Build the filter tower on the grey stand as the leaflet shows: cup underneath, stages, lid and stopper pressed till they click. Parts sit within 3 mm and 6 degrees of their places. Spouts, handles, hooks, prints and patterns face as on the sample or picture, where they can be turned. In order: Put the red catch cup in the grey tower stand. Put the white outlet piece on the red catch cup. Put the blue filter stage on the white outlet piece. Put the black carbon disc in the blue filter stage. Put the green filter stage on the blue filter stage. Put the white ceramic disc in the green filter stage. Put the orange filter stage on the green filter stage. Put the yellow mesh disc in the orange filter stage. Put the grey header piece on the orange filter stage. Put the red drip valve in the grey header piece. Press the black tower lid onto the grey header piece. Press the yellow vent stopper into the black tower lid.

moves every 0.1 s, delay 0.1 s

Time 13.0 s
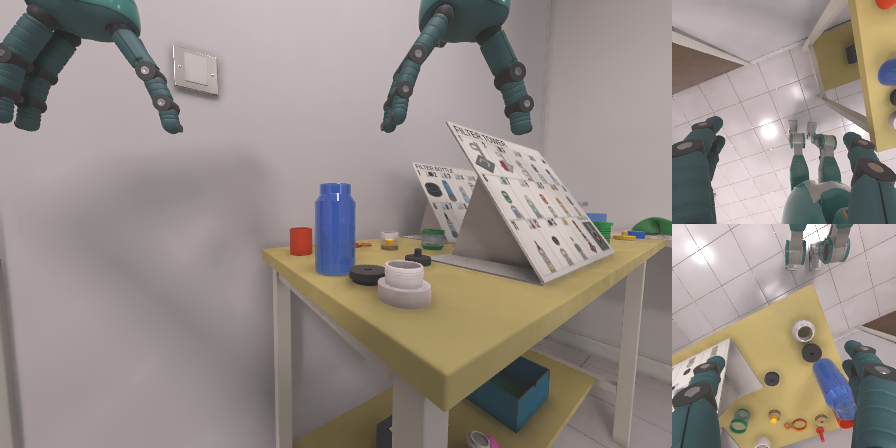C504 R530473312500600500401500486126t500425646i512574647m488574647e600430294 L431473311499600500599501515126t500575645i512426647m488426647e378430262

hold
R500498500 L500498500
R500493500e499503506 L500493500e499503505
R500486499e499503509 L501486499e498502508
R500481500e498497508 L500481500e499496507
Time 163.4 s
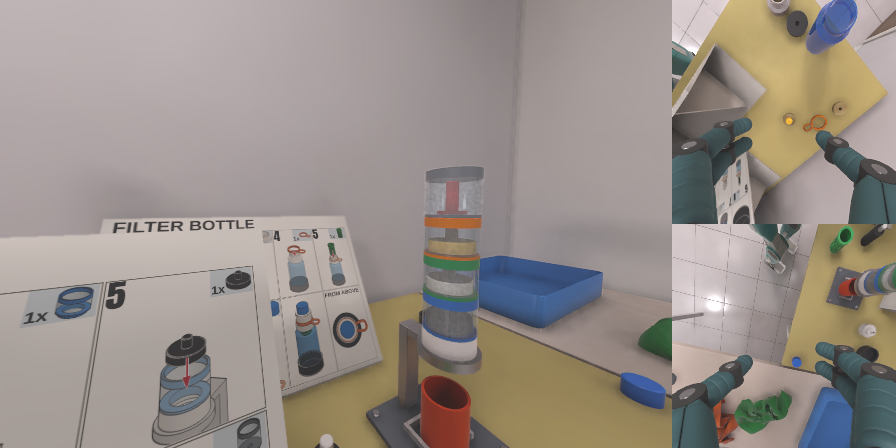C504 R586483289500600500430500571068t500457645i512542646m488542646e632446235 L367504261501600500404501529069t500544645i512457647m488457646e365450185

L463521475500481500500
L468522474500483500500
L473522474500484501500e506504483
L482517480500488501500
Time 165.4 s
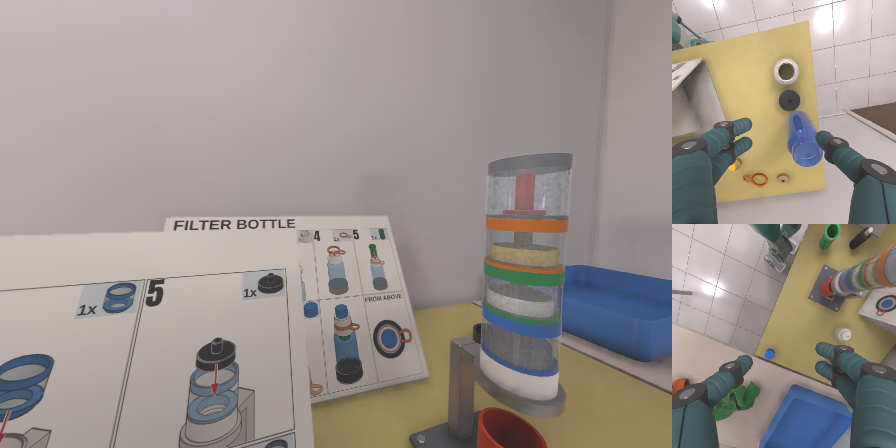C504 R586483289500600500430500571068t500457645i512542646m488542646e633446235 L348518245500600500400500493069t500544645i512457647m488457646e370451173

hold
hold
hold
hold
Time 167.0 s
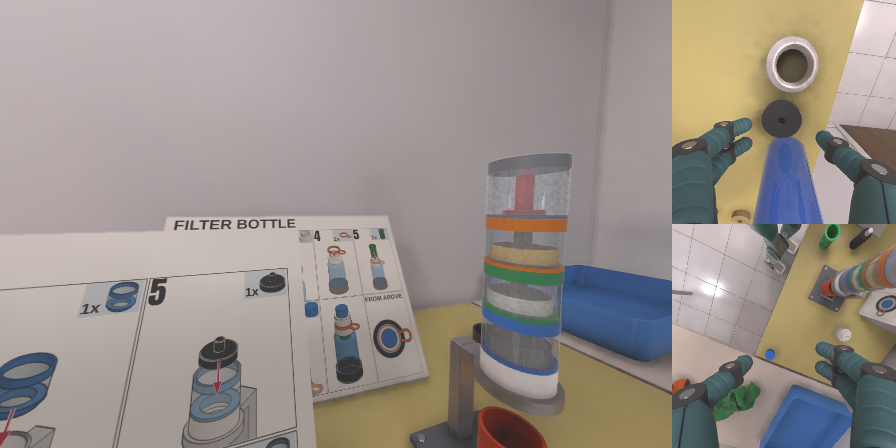C504 R586483289500600500430500571068t500457645i512542646m488542646e632446235 L345554244496600508407499463069t500544645i512457647m488457646e366452181

hold
hold
L501509500
L502518500
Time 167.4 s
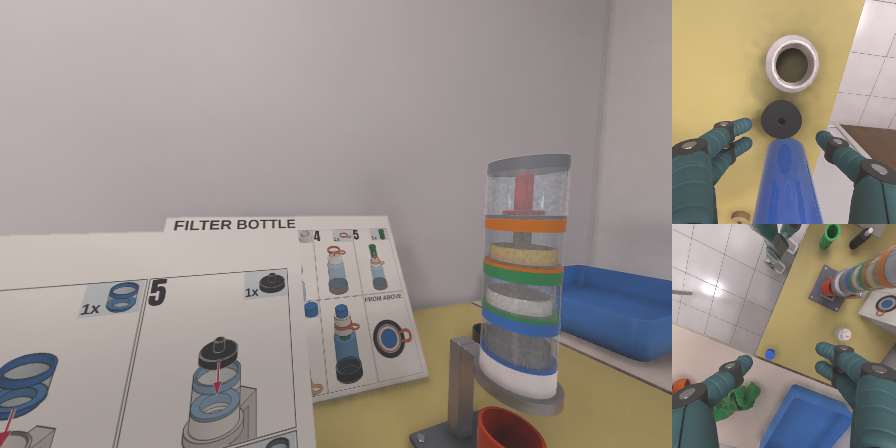C504 R586483289500600500430500571068t500457645i512542646m488542646e632446235 L345555244496600508407499463069t500544645i512457647m488457646e366452182

L501520500e495498518
L500517500e496497518
L500510500
L500504500
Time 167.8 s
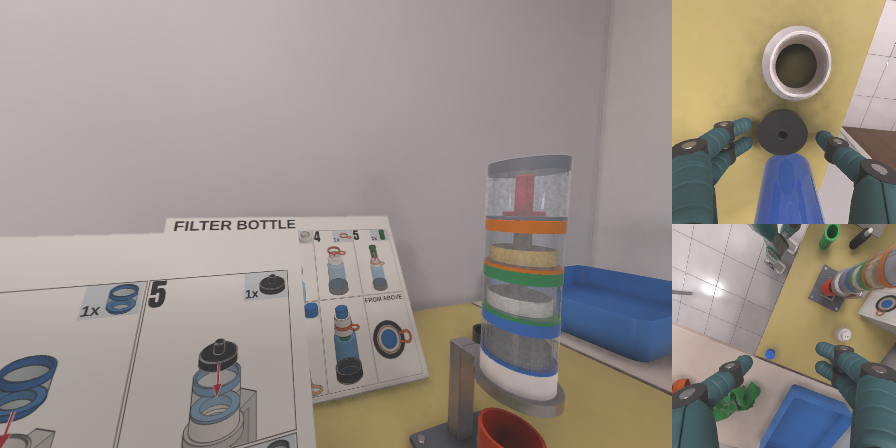C504 R586483289500600499430501571068t500457645i512542646m488542646e632446235 L345562243496600507407499463069t500544645i512457647m488457646e364451189

hold
hold
Lt500496500i500504500m500505500
Lt500495500i500505500
Lt500495500i500505500m500505500
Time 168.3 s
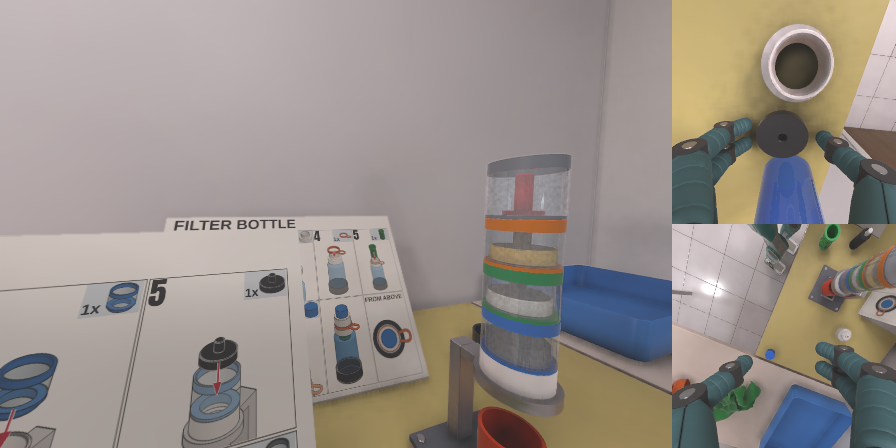C504 R586483289500600500430500571068t500457645i512542646m488542646e632446235 L345563243496600508407499463066t500542645i512459647m488459646e364451189

Lt500495500i500505500m500505500
Lt500495500i500505500m500505500
Lt500495500i500505500m500505500
Lt500495500i500505500m500505500
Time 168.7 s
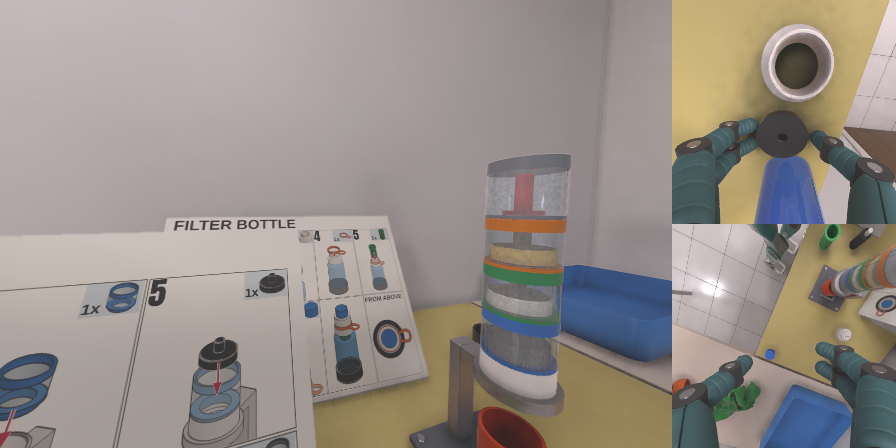C504 R586483289500600500430500571068t500457645i512542646m488542646e632446235 L345563243496600508407499463055t500536646i512464647m488465646e364451189

L500498500t500495500i500505500m500505500
L500491500t500500499i500501500m500500501
L501483500t500491498i500506499m500506499
L501473500500500499500t500482495i500513497m500513497
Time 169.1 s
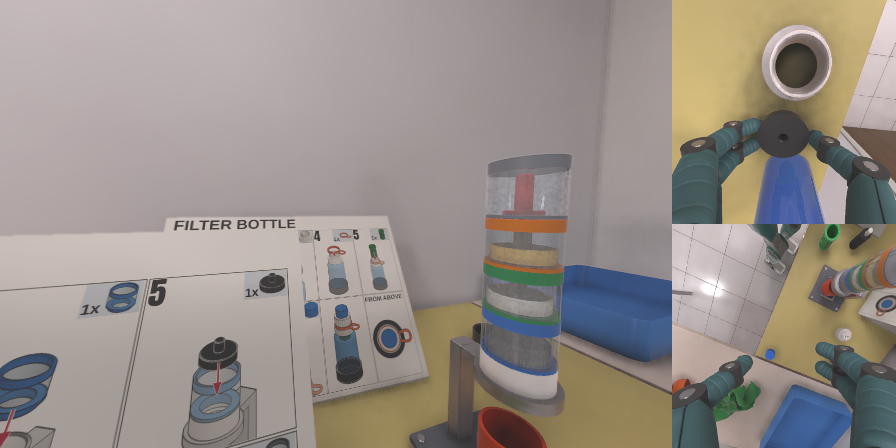C504 R586483289500600500430500571068t500457645i512542646m488542646e632446235 L345560243496600508407499463051t500535645i512467647m488466647e365450186

L501464500500502499500t500475493i500519495m500519495
L505457501500508500500
L509452503500514500500t500476493i500519496m500519496e510499474
L512450504500516500500e509501478
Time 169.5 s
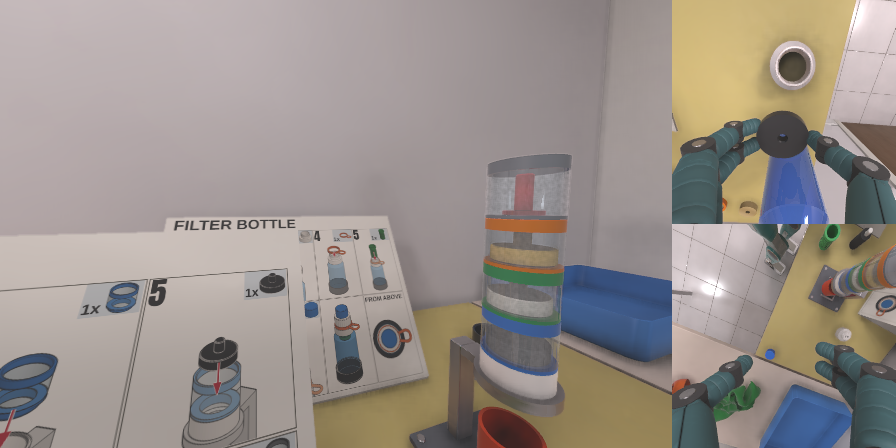C504 R586483289500600500430500571068t500457645i512542646m488542646e632446235 L347543244496600508404499471047t500532645i512468646m488468646e369449175

L514450504500517499500e508500483
L517452505500518499500i500519495m500520495e506500489
L519452508500518500500e503501493
L523454509500517500500e501501498
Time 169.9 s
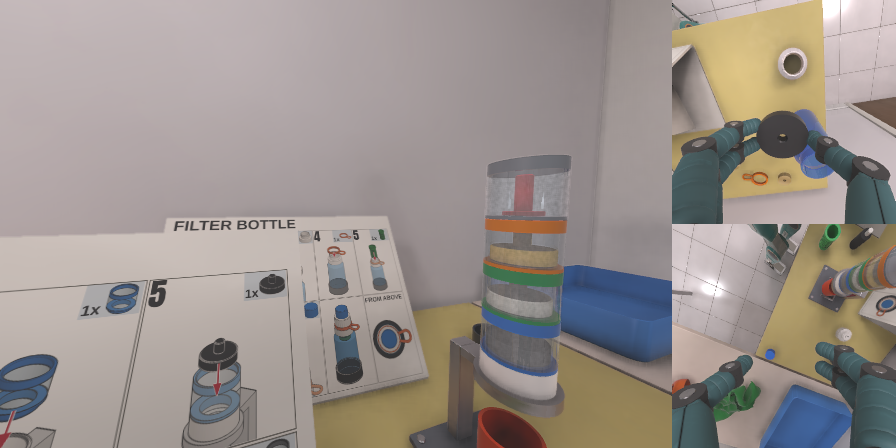C504 R586483289500600500430500571068t500457645i512542646m488542646e632446235 L353521246499600509400499498047t500532645i512468647m488468646e372449169

L526456510500517499500e498501503
L529459512500517499500e496501508
L533461514500517500500e494500513
L537467515499517500500e491500519
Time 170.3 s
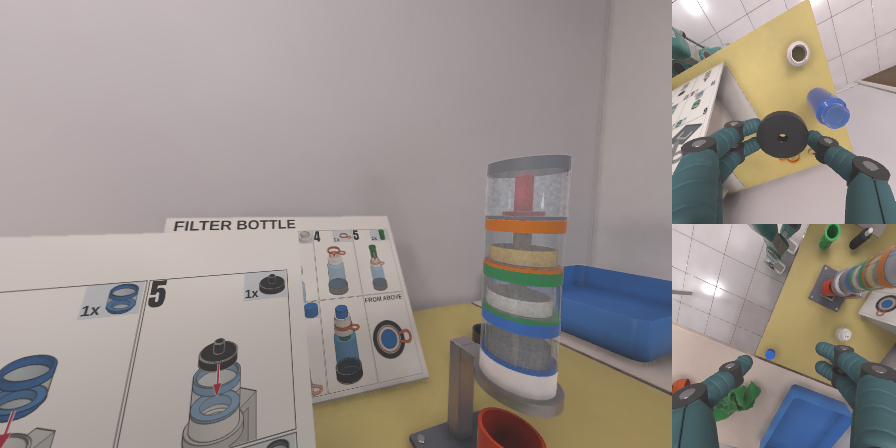C504 R586483289500600500430500571068t500457645i512542646m488542646e632446236 L365501251501600509403499523047t500532645i512468646m488468646e371449172

L539470516500518500500
L542475518500518499500
L544480519500517499500
L546483519500517500500
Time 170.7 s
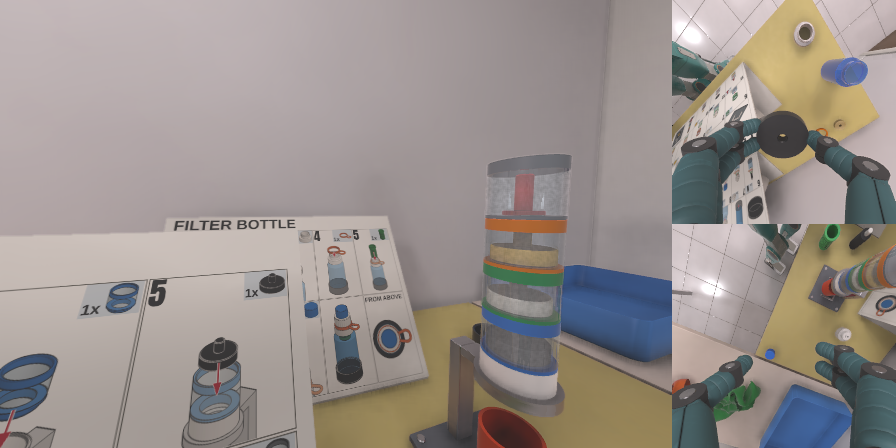C504 R586483289500600500430500571068t500457645i512542646m488542646e632446235 L383489258503600508413499549047t500532645i512468646m488468646e366448184

L547487519500517500500
L548490519500517499500
L548491518500517499500
L548491517500517500500
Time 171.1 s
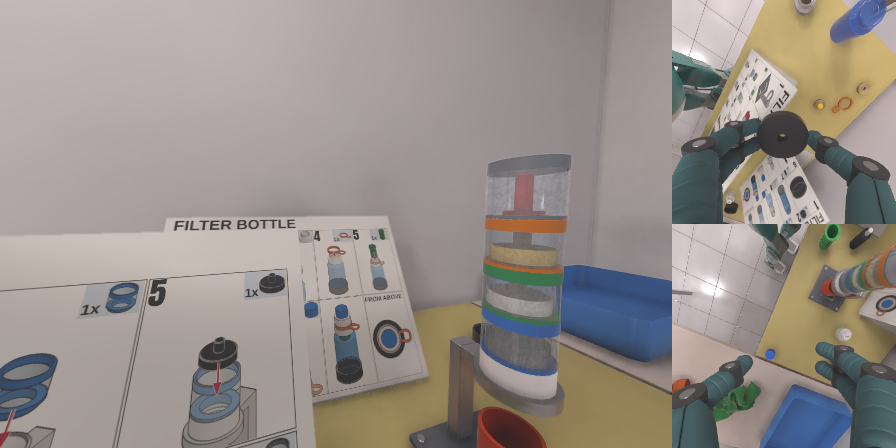C504 R586483289500600500430500571068t500457645i512542646m488542646e632446235 L404483267505600507428499570047t500532645i512468646m488468646e364445204

L549492516500517500500
L550492514500517499500e512488550
L550493513500517499500
L551493512500517500500
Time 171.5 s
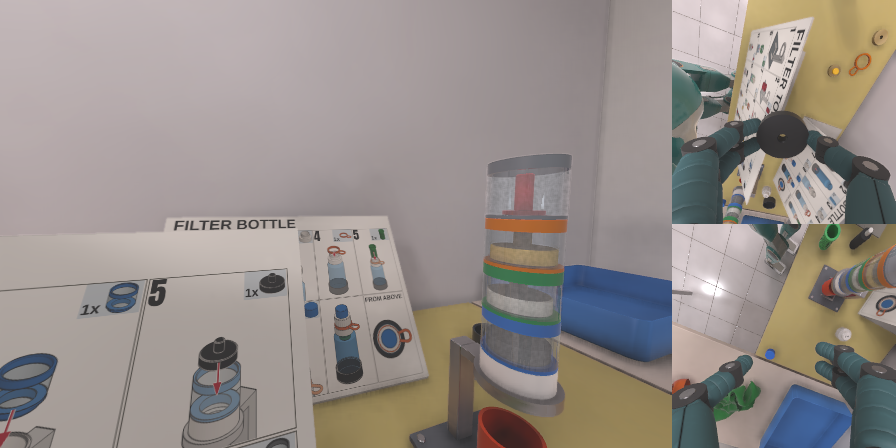C504 R586483289500600500430500571068t500457645i512542646m488542646e632446235 L426480274507600505450499586047t500532645i512468646m488468646e368440227

L551495511500517500500
L551495511500517499500
L551495510500517499500
L551495509500517500500
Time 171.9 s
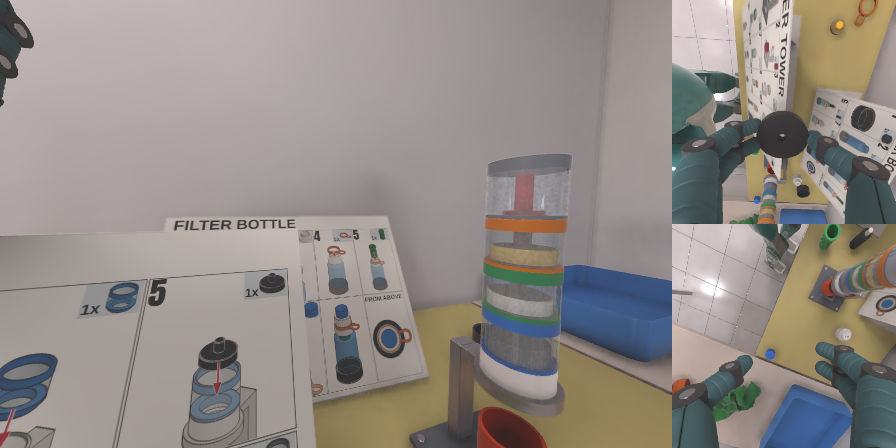C504 R586483289500600500430500571068t500457645i512542646m488542646e632446235 L449477279508600502474500596047t500532645i512468646m488468646e381437249

L552496508501517500500e539490538
L552496507501517499500e540490532
L552496506500517499500
L551498506500517500500
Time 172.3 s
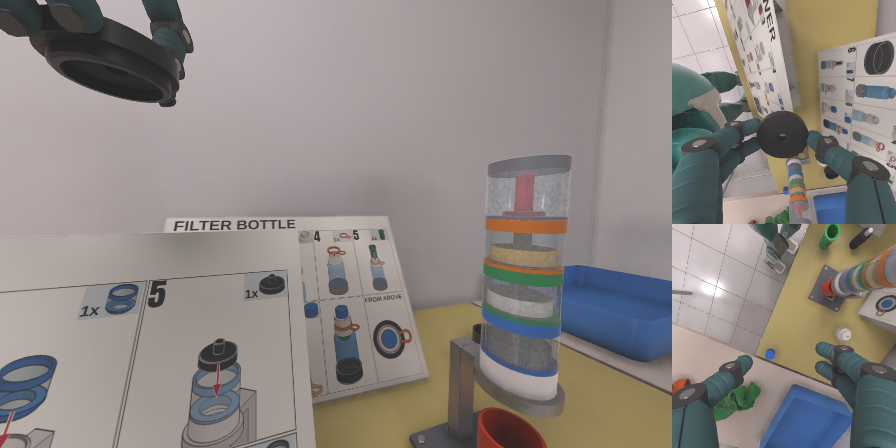C504 R586483289500600500430500571068t500457645i512542646m488542646e632446235 L472476282508600501500499600047t500532645i512468646m488468646e399433265

L552498506501517500500
L551498505500517499500
L551498504500517499500
L552499504501517500500
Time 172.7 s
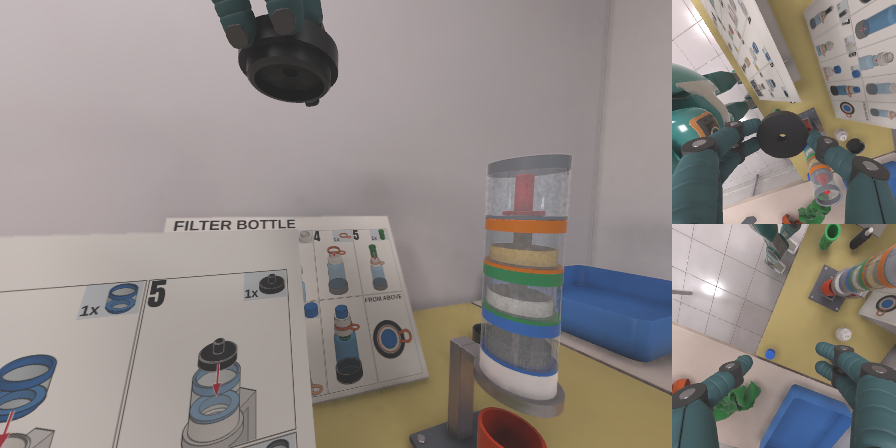C504 R586483289500600500430500571068t500457645i512542646m488542646e632446235 L495475285508600498527500596047t500532645i512468646m488468646e421432275

L552499504501517500500
L552499504500517499500
L552500504500517499500
L552502505501517499500
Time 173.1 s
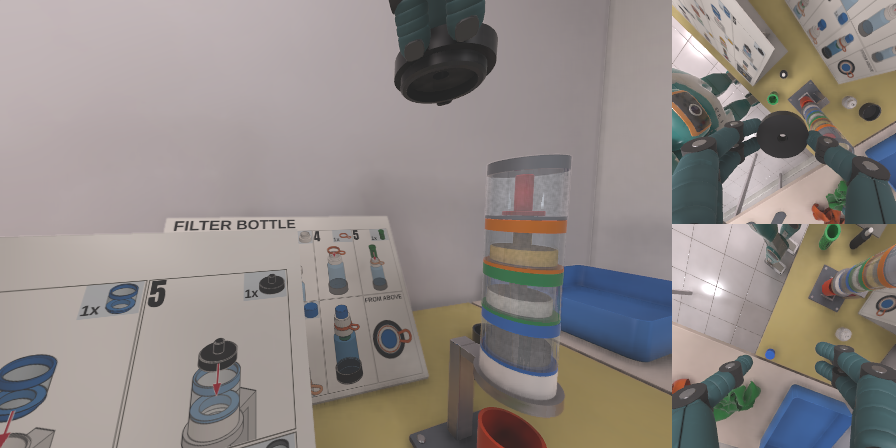C504 R586483289500600500430500571068t500457645i512542646m488542646e632446235 L518474287507600495551500586047t500532645i512468646m488468646e445433278

L551503505501517499500
L549505505501516500500
L544507505501514500500
L530509504501511499500
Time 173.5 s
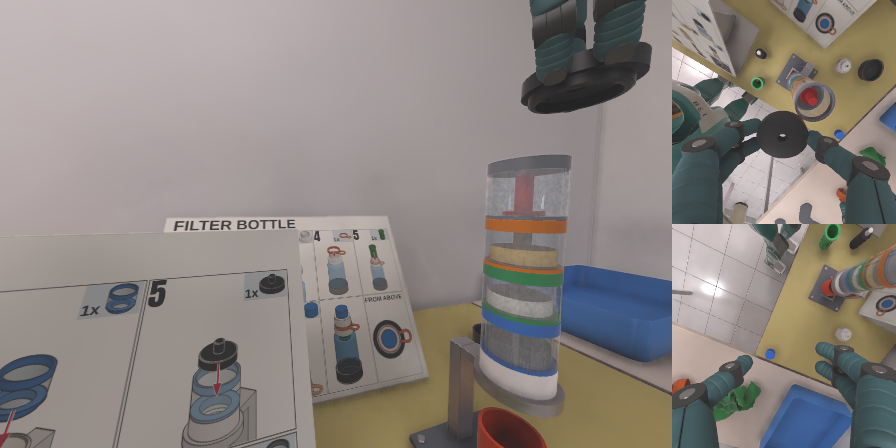C504 R586483289500600500430500571068t500457645i512542646m488542646e632446235 L541476289506600494571500570047t500532645i512468646m488468646e470436274

L516509503501507499500
L505505503500503499500
L501502501
L500500500
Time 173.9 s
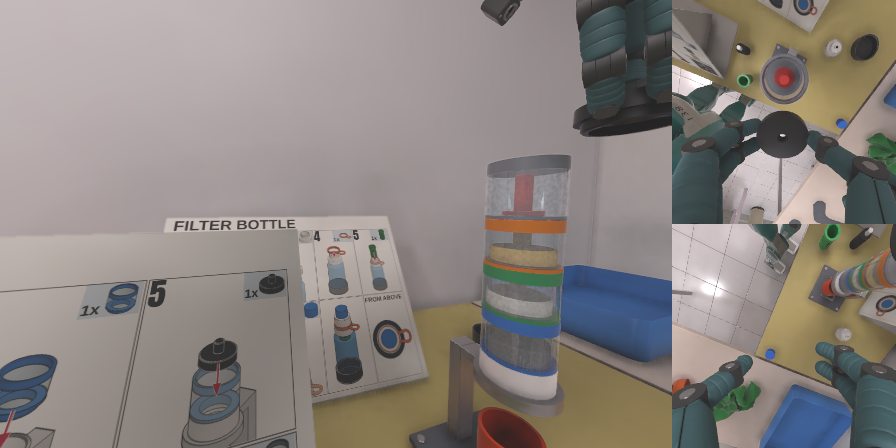C504 R586483289500600500430500571068t500457645i512542646m488542646e632446235 L547479290506600493577500563047t500532645i512468646m488468646e474438273

hold
L499500501t500472491i500522494m500523493
L494500507t500466487i500528492m500528491
L488501514t500465486i500528491m500529490
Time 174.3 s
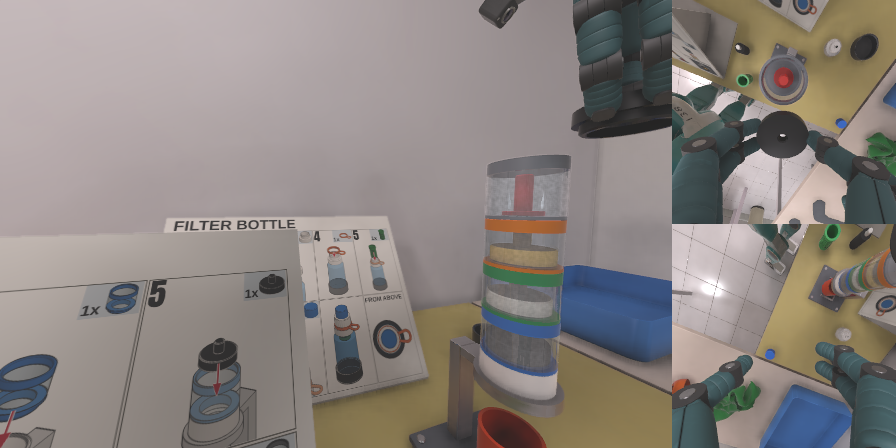C504 R586483289500600500430500571068t500457645i512542646m488542646e632446235 L546479291506600494577499564046t500532645i512469646m488468646e473438274

L482503520i500529491
L480504523t500465486
L486506517
L493510509
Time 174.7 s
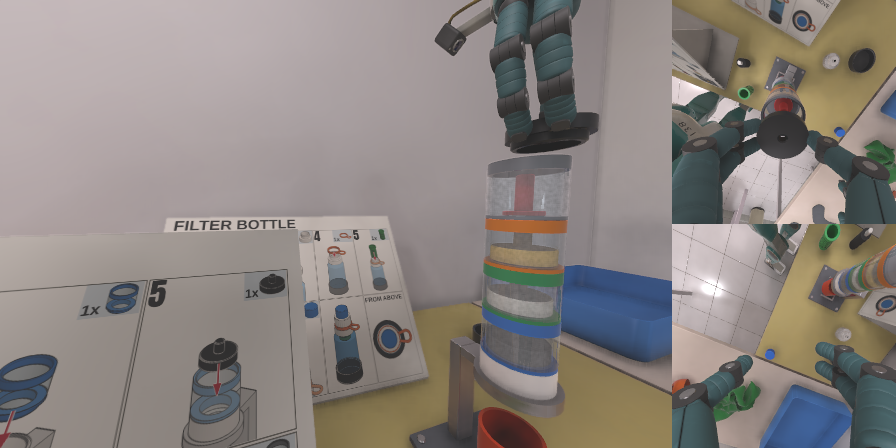C504 R586483289500600500430500571068t500457645i512542646m488542646e633446235 L539481300506600493577499564046t500532645i512469646m488468646e468440277

L498513503
L499514500
L500514500
L500517500
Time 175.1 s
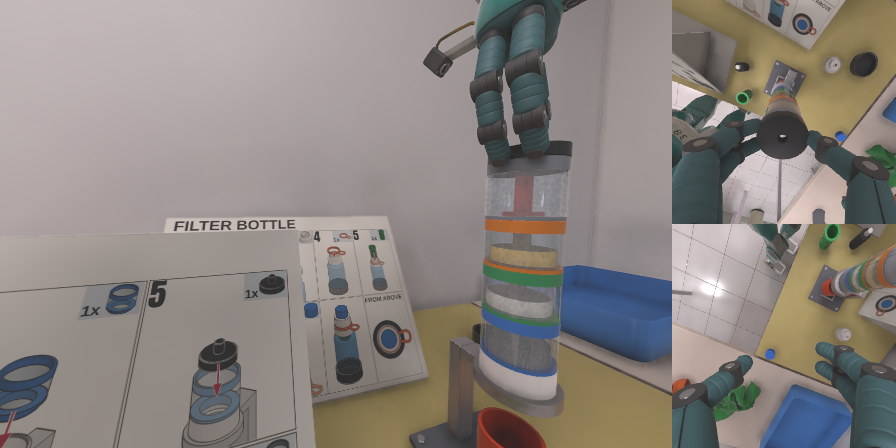C504 R586483289500600500430500571068t500457645i512542646m488542646e633446235 L538485300507600494577499564046t500532645i512469646m488469645e466442278

L501516500t500464485m500528492
L501514501
L502507501
L502501500
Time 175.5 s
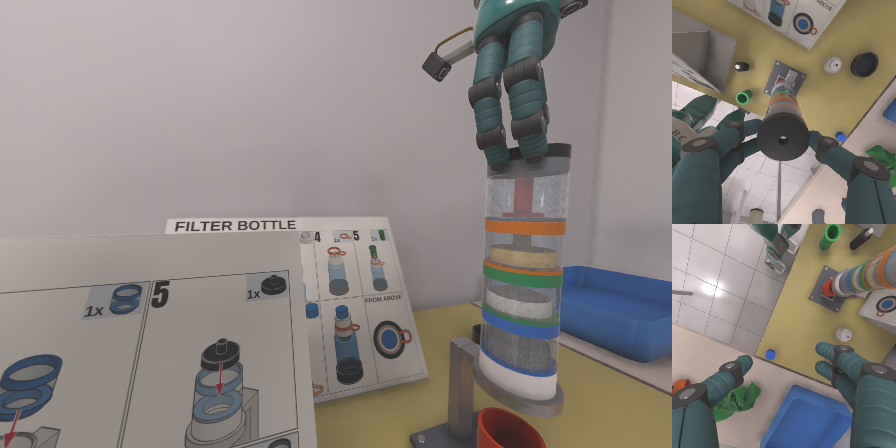C504 R586484289500600499430501571068t500457645i512542646m488542646e633446236 L538485301506600493577499564045t500532645i512470646m488469645e466442278

L501500500
hold
hold
hold
